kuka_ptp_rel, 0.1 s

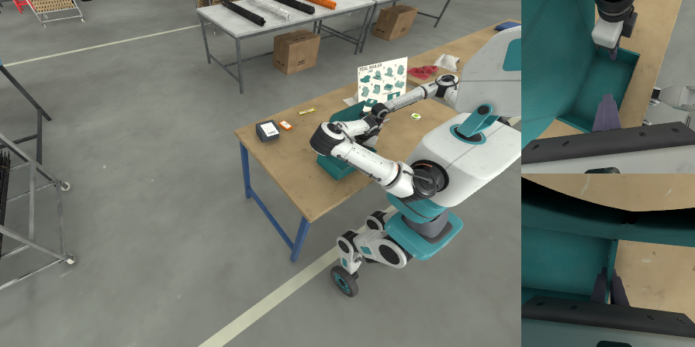R joints 95 32 -112 104 -90 70 -109, 433 -133 815, 0 -1 -100, 0 -100 1, 9. L joints 113 36 -114 128 -95 50 33, 384 35 923, 20 -35 -92, -87 -49 0, 0. Torso joints 337. Base. Camera -32 857 1721, 53 -33 -78, -53 -85 -1

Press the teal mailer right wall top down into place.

R: PTP_REL {A1 0.07, A2 0.01, A3 0.00, A4 0.26, A5 -0.05, A6 0.06, A7 0.25}
R: GRIP(7.2)
L: PTP_REL {A1 -1.95, A2 -2.18, A3 0.84, A4 -0.07, A5 -5.37, A6 -1.38, A7 5.09}
